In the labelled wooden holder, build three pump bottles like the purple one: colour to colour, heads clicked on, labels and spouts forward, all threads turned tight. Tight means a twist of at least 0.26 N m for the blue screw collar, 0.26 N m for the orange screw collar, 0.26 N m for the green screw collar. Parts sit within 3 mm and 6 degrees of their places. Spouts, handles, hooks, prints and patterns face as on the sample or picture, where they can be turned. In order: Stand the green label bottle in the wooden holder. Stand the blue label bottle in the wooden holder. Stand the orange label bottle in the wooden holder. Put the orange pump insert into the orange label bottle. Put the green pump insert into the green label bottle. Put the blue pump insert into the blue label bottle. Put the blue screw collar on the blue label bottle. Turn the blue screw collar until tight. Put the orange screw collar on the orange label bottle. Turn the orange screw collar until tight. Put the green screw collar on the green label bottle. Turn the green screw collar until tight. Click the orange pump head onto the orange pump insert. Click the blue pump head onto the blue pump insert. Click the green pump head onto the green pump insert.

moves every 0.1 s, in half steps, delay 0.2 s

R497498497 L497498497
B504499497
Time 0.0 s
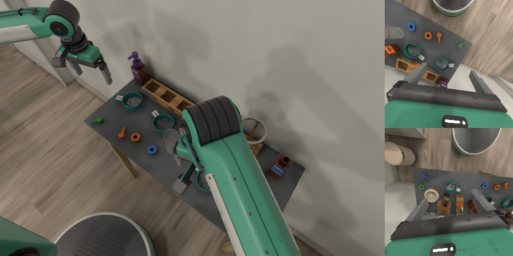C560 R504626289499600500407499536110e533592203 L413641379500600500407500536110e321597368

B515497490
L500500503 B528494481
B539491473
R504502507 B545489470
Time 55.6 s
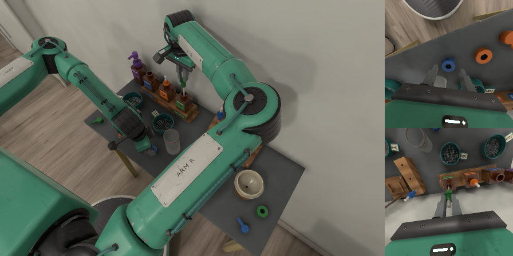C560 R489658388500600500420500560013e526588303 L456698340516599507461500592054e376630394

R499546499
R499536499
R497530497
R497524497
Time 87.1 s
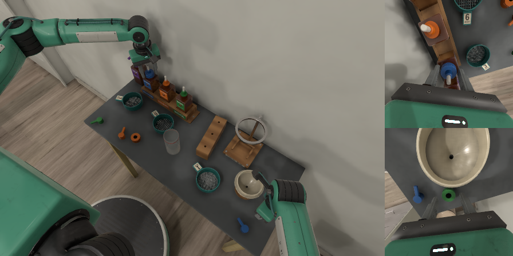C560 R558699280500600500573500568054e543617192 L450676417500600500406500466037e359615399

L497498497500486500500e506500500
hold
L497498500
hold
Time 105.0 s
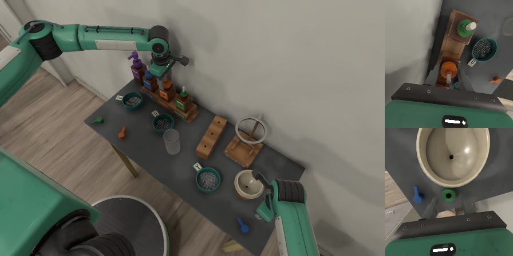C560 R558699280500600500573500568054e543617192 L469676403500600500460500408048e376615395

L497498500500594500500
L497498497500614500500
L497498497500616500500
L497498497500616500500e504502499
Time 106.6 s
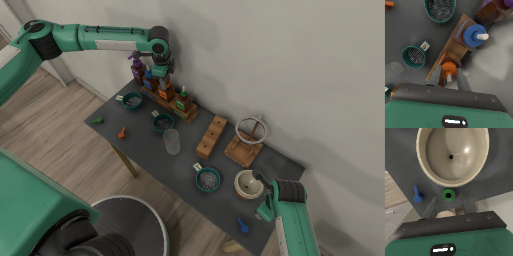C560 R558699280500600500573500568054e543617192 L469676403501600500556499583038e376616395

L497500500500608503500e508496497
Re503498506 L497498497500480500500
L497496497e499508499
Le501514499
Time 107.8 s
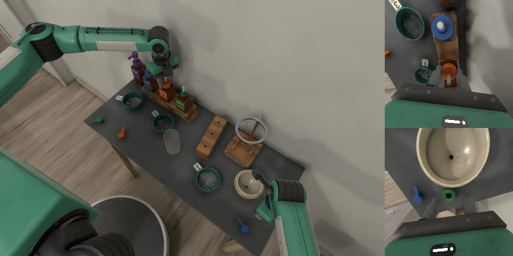C560 R558699280500600500573500568054e543617192 L469676403500600500583499556037e376617395

L497498497499520499500
L497496497499520499500
L497496497500522500500e507496499
L496498499500500500500
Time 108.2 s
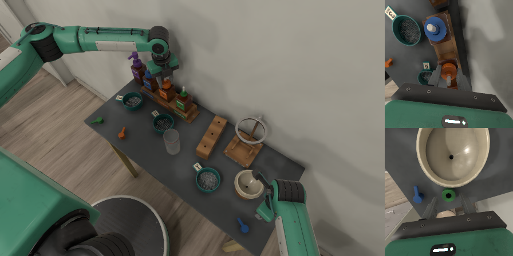C560 R558699280500600500573500568054e543617192 L469676403501600500590499544037e376618395

hold
L497498500
hold
hold
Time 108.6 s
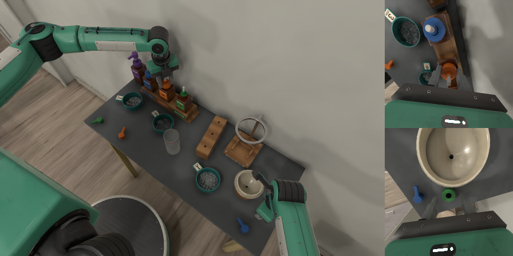C560 R558699280500600500573500568054e543617192 L469676403501600500590499543037e376617396

R499500499 L499498499501500499511
R496516499
R496530499 L496494499
R497530497 L497474500
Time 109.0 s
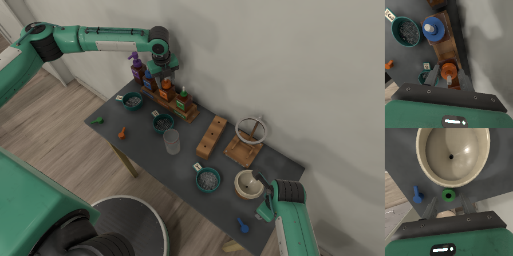C560 R558702280500600500573500569054e543617193 L469676403501600501590499543048e376617395

R497524497500500500480 L497450500
L496426496500502500500
R497500500 L490412493500506500494
L481418482500510500500
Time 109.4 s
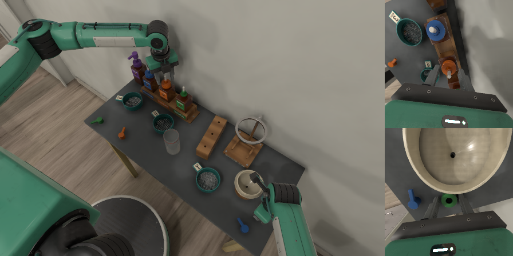C560 R558706280500600500573500568038e544616195 L469664403501600501591499542045e375613396

L470438471500512500500
L453474457499514501500
L440510444499518501500e452504512
L433542434500524500500e439520513
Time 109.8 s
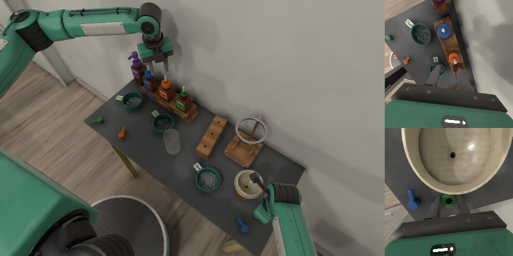C560 R558706280500600500573500568038e544616195 L463654397501600501594499535042e370607397

L427562429500528500500e438532512
L424572426497530500500e444540509
L426574427499530501500e451542505
L426574427499530501500e449540503
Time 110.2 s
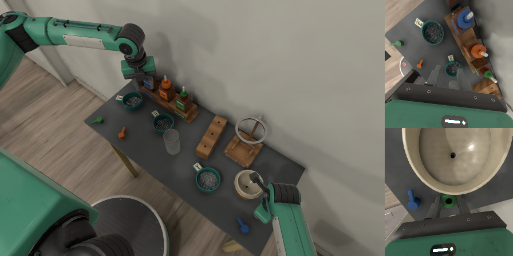C560 R558706280500600500573500569038e544616195 L448666382501600501599499515042e356613400

L427574429499530501500e455542500
L429574430499528501500e459540499
L433572434500524500500
L444564445500518500500
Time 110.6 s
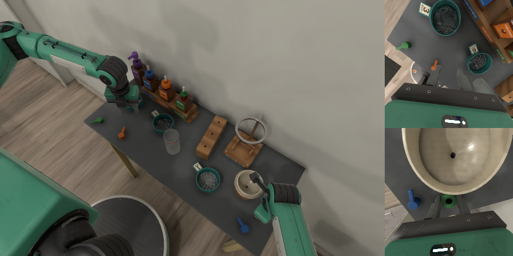C560 R558706280500600500573500568038e544616195 L430685364500600500600500490042e346622400

L459554459499512501500
L474542475499506501500
L487530487
L493518496
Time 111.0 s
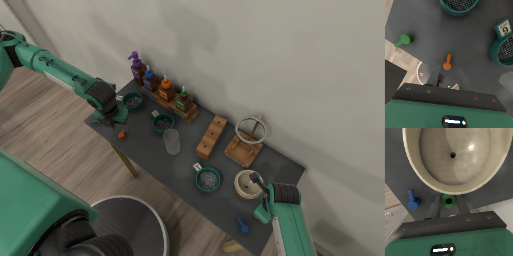C560 R558706280500600500573500568038e544616195 L423696357500600500598500482042e341629399

hold
L497500500
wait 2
R497474500
R497444500500496500500
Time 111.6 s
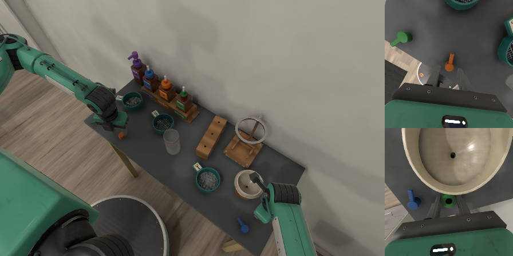C560 R558706280500600500573500569038e544616195 L422698357500600500598500483042e341630399

R499412499500484500500
R499392499500474500500
R494382503500468500500
R492386509499464499500
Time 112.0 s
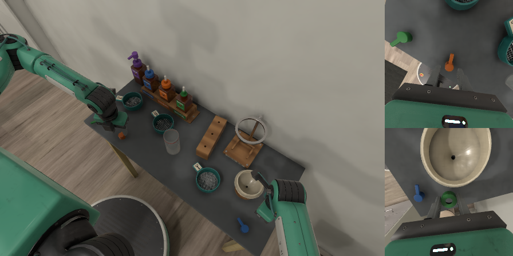C560 R558689280500600501565500576038e541617190 L422698357500600500598500483042e341630399

R483398523497462500500
R472414537499462501500
R460430556500460500500
R450446571500458500500
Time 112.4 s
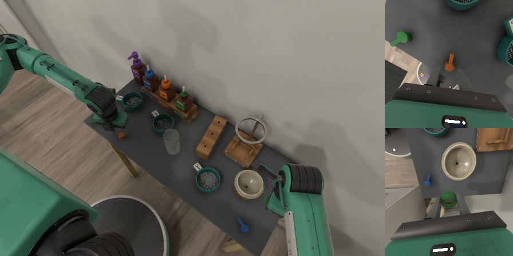C560 R556669284500600500544500590038e543615193 L422698357500600500598500483042e341630399

R440462587500452500500
R433476597500446500500
R429486601500442500500
R426488604501442501500e520456617
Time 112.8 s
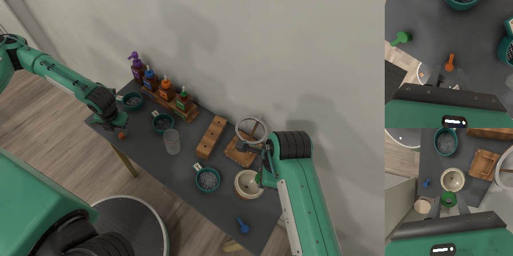C560 R543658303500600500506500600038e550607211 L422698357500600500598500483042e341630399

R428488603501442501500e510456624
R428488603500440500500e504464622
R429488601501440499500e494470623
R428488603503442500500e486474623
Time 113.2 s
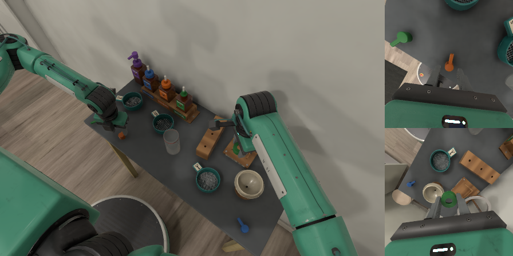C560 R530656324500600499467501594038e553598238 L422698357500600500598500483042e341630399

R428488603501444501500e477480626
R428488603500444500500e472488623
R429488601501446499500e463490621
R429488601503450500500e456492614
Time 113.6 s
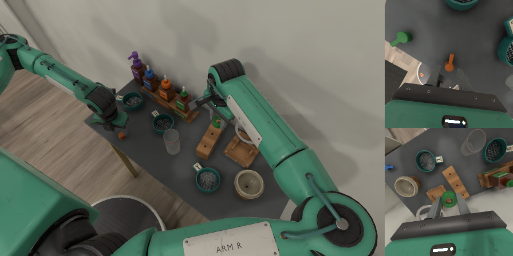C560 R513654350500600499425500567038e549593265 L422698357500600500598500483042e341630399

R429488601501454501500e449496612
R430492600500458500500e442500608
R436502594501464499500e440506598
R443512584503472500500
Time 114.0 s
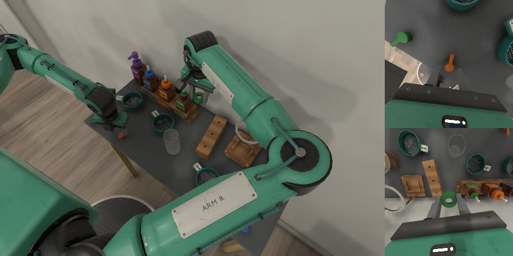C560 R500652370499600499408500539038e538591289 L422698357500600500598500483042e341630399

R458522560503480500500
R475530534501488499500
R492526514500494500500
R499520501
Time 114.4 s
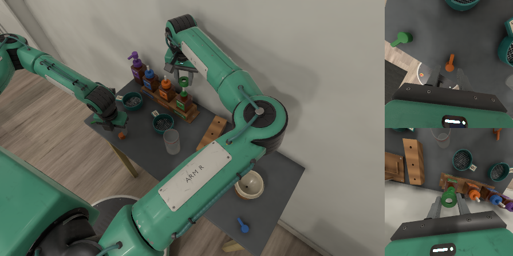C560 R488657387500600500402500520038e528595304 L422698357500600500598500483042e341630399

R503510497
R503504497
R500500497
hold
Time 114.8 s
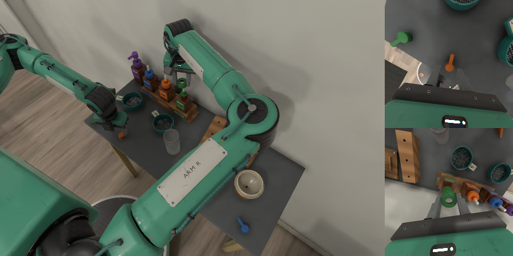C560 R488660388500600499402500519038e528597304 L422698357500600500598500483042e341630399

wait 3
R500498497
R501500496
hold
hold
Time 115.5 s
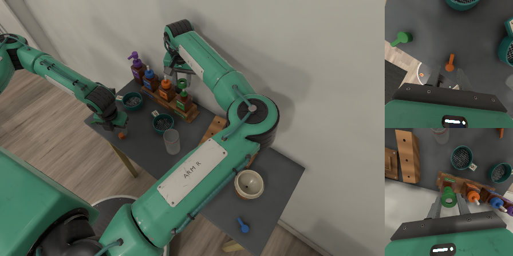C560 R488660387500600499402500519038e528597304 L422698357500600500598500483042e341630399

hold
R501516499
R504534499503500500500
R504544499
R503542497
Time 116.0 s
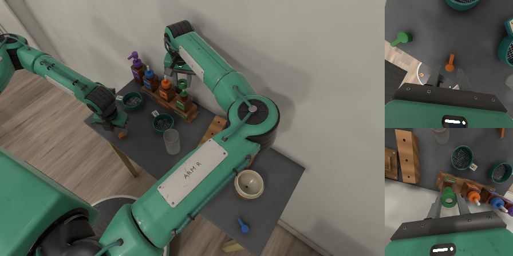C560 R489663387500600500402500519038e529599304 L422698357500600500598500483042e341630399

R500534497
R499524499500508500500
R499516499500542500500e494500506
R500510500500578500500
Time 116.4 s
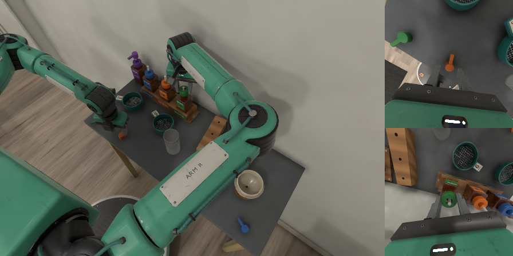C560 R489671387500600500402500520038e529603305 L422698357500600500598500483042e341630399

R500504497500596500500
R500504494500600500500
R499500496500600500500
R497498500500598500500
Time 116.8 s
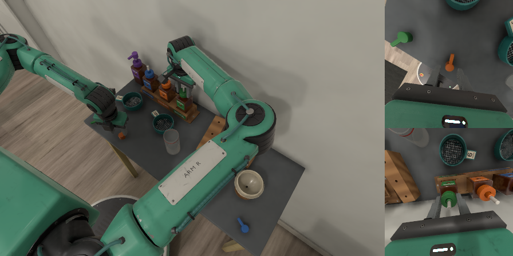C560 R489674387500600500436500577038e529602305 L422698357500600500598500483042e341630399

R499498501500598500500e493490504
R500498500500600500500
R500498497500600500500
R501498496501600499500
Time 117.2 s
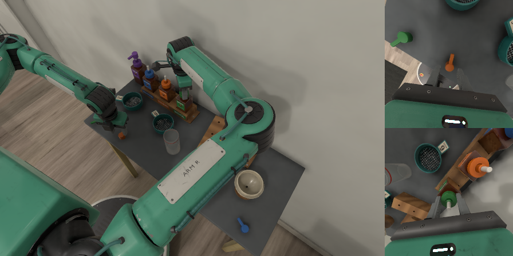C560 R489674388500600500497500600038e528599306 L422698357500600500598500483042e341630399

R501500496501600499500e496488501
R500502497500592500500
R499500499500556500500
R499500499500520500500
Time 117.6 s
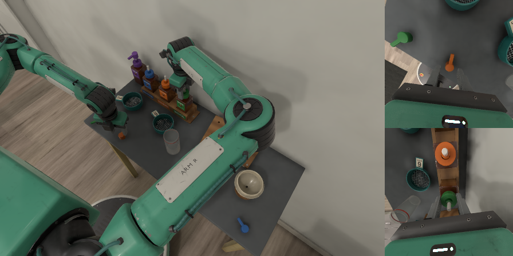C560 R489675387500600500572500570038e527597306 L422698357500600500598500483042e341630399

hold
hold
hold
R500496497500456500510
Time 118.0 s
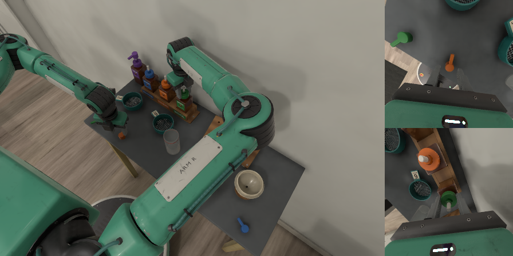C560 R489675388500600500578500563038e527597306 L422698357500600500598500483042e341630399

R500496497500414500500
R500498497500398500500
R499500499500398500500e499512504
R499500499500398500500
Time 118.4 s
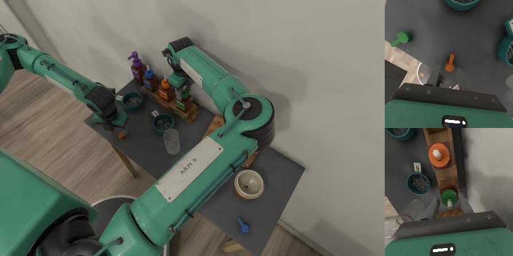C560 R489675387500600500536500593048e528599305 L422698357500600500598500483042e341630399

R496498499500396500500
R497498497500398500500
R499498499500398500500
R499500499500396500500e497510506
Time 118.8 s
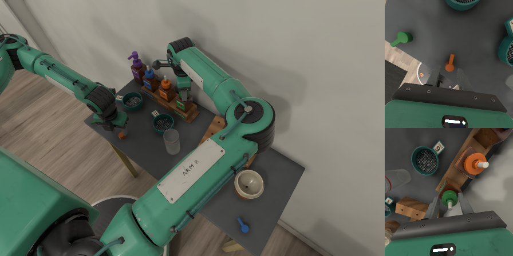C560 R489675388500600500469500595048e528602305 L422698357500600500598500483042e341630399

R499498499500396500500
R500498497501398499500
R500500497501398499500
R499500499500396500500
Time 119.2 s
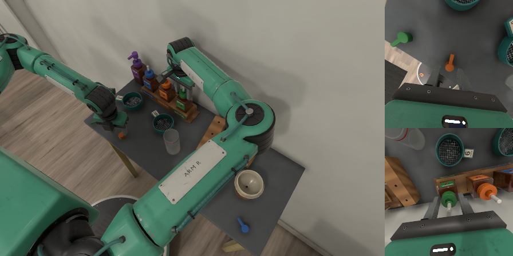C560 R489675388500600500407500537048e529603305 L422698357500600500598500483042e341630399

R499498499500404500500e497504503
R499498499500442500500
R499498499500488500487
R500498497500540500500
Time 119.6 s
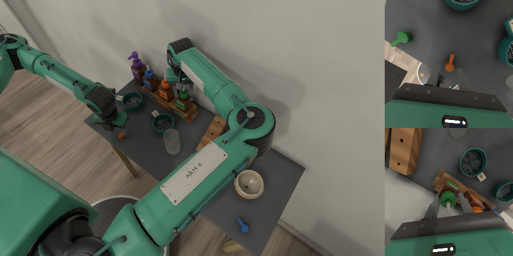C560 R489675388500600500403500476048e529604305 L422698357500600500598500483042e341631399

R500498497500582500500
R500498497500600500500
R499498499500602500500
R500498497500602500500
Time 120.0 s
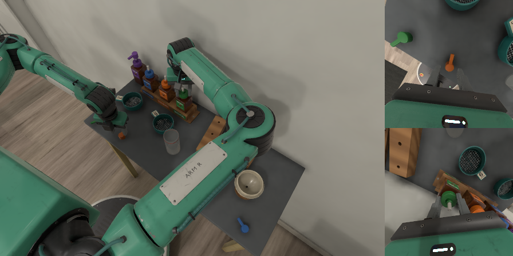C560 R489675388500600500401499514038e529604305 L422698357500600500598500483042e341630399

R499498496500604500500e493490507
R499498496500604500500
R499498496499602501500
R499498499499602501500
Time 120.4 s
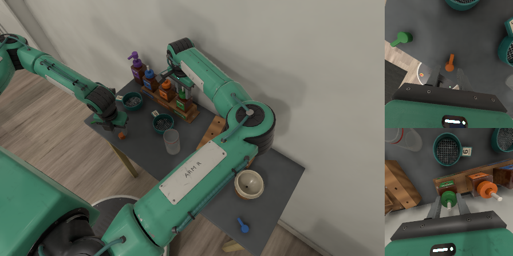C560 R489675388500600501440499580038e528602305 L422698357500600500598500483042e341630399

R499498499499602501500e490490510
R499498496500604500500
R499498496500604500500
R499498496499602501500
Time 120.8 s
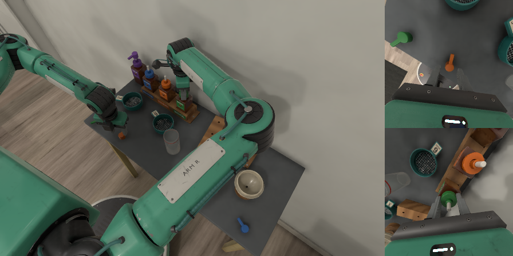C560 R489675388500600501513499599038e528599306 L422698357500600500598500483042e341630399

R499498496499594501500
R497498497499560501500
R497498497499514501510
R499498496499460501500e496500504
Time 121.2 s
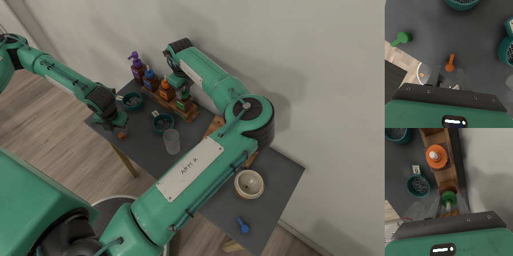C560 R489676388501600501575499566038e527598306 L422698357500600500598500483042e341630399

R499498496499418499500
R500498497499400499500
R500498497500396500500
R501498499500398500500
